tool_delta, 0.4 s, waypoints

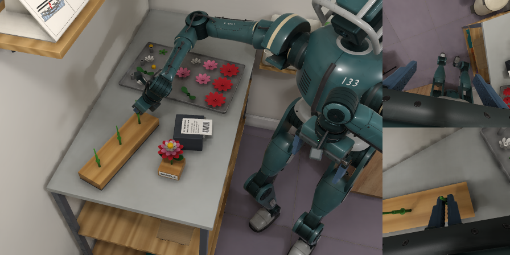R -203 1069 1004, -47 83 30, 53 -1 85, 7. L 307 797 561, 0 100 0, -69 0 73, 110. Base. Camera 1197, 0 76 65, 100 0 0

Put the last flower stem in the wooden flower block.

R494501509500500500493 L500500500 B500500500
